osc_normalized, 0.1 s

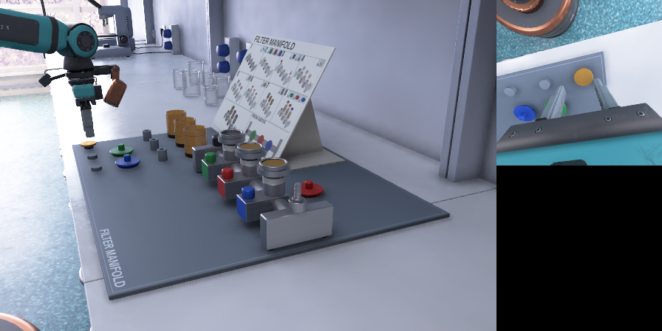R 458 223 60, 1 -1 -100, -2 100 -1, 54. Base. Camera 410 -1029 391, 34 87 -35, 93 -37 -2

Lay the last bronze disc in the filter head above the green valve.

[-0.003, 0.000, -0.004, 0.000, 0.000, 0.000, 0.02, 0.000, 0.000, 0.000]
